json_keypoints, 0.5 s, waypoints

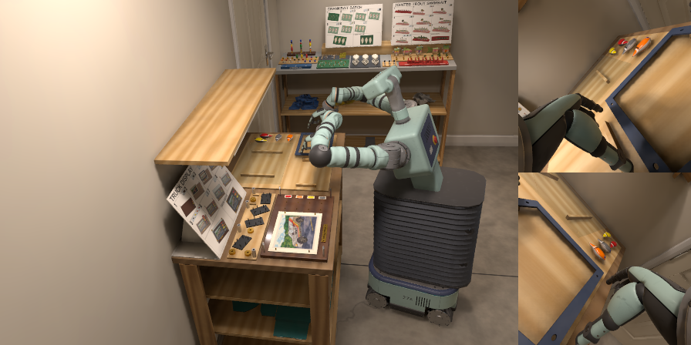R 572 -98 51, 1 0 -100, 97 24 1, 61, tips 13 -11 103, 13 89 104, 5 37 62. L 512 153 51, 1 0 -100, -97 -24 -1, 60, tips 13 10 103, 13 -89 104, 5 -36 62. Base. Camera -162 1845 1085, 43 -74 -53, -89 -44 -10
{"right": {"points": [570.8, -98.5, 171.3, 533.1, -107.5, 50.8, 611.6, -88.3, 51.9], "thumb": [12.9, -10.7, 103.2], "index": [13.1, 88.8, 103.5], "middle": [5.4, 36.8, 62.5]}, "left": {"points": [509.9, 152.9, 171.0, 472.7, 143.4, 50.4, 550.4, 162.7, 51.5], "thumb": [12.9, 10.3, 103.3], "index": [12.8, -88.7, 103.9], "middle": [5.4, -36.3, 62.4]}, "base": [0.0, 0.0, 0.000]}

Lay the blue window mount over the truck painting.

{"right": {"points": [570.2, -96.8, 145.6, 532.7, -105.8, 25.1, 610.9, -86.7, 26.2], "index": [13.2, 88.1, 104.0], "middle": [5.5, 36.8, 62.4]}, "left": {"points": [511.0, 149.3, 146.2, 474.4, 140.8, 25.4, 552.3, 159.5, 27.1], "thumb": [12.7, 10.4, 103.4], "index": [12.8, -88.7, 104.0], "middle": [5.4, -36.8, 61.8]}}
